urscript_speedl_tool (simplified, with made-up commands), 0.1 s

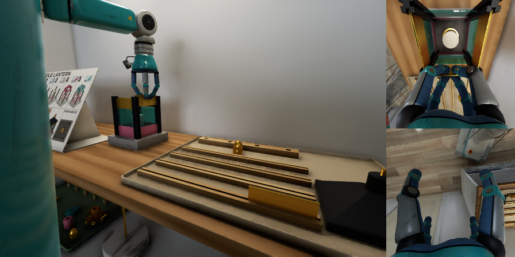R 369 -65 -113, 0 100 0, -15 0 99, 126, tips 0 -73 123, 72 0 123, 0 72 123, -72 0 123. L -156 15 588, 0 100 0, -23 0 97, 8, tips 0 11 123, 11 0 123, 0 -10 123, -10 0 123. Base. Head 51 12. Camera 985, 0 21 98, 100 0 0

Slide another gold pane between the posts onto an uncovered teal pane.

right: speedl(in_tool([0.000, 0.000, 0.000, 0.00, 0.00, 0.00]), a=5)
right: rq_move(0)
right: set_thumb([0.000, 0.000, 0.000])
right: set_index([0.000, 0.000, 0.000])
right: set_middle([0.000, 0.000, 0.000])
right: set_ring([0.000, 0.000, 0.000])
left: speedl(in_tool([-0.022, -0.087, -0.178, -0.01, -0.01, 0.70]), a=5)
left: rq_move(231)
left: set_thumb([0.000, 0.000, 0.000])
left: set_index([0.000, 0.000, 0.000])
left: set_middle([0.000, 0.000, 0.000])
left: set_ring([0.000, 0.000, 0.000])
set_base([0.000, 0.000, 0.00])
set_head([0.00, 0.00])
